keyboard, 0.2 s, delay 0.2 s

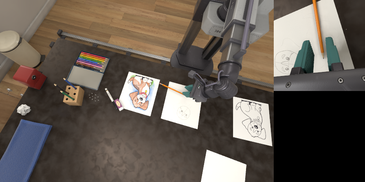R 262 655 232, -45 86 23, 46 0 89, 25. Camera 710, 1 94 34, 100 -1 0

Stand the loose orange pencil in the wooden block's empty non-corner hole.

> f19
